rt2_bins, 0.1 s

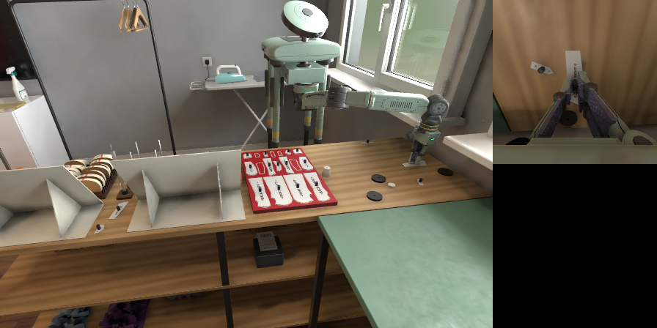R 718 369 76, -7 -1 -100, -100 -5 7, 9. Base. Camera 1706 -427 666, -87 5 -49, 8 100 -4

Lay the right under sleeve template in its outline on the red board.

0 126 109 129 128 127 140 255 128 128 128
